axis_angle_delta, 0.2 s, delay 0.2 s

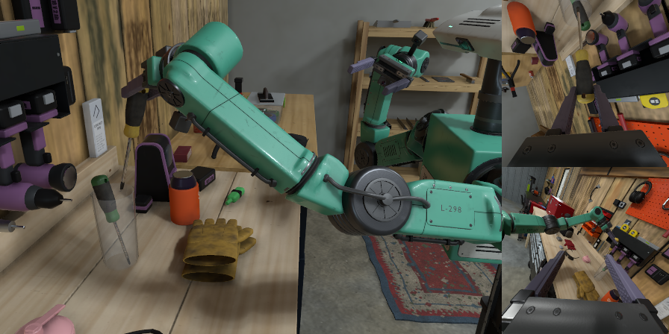R 260 -139 381, 57 82 -7, 77 -50 40, 80. L 690 90 381, 71 -59 -37, 69 69 22, 32. Camera 405 779 529, 11 -92 -37, -99 -13 1

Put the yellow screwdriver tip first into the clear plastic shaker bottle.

right position: 0.0 0.0 0.0; rotation: -0.33 -0.85 0.41 0.1
left position: 2.9 0.1 0.4; rotation: -0.68 0.31 0.67 14.6; gripper: 1.8
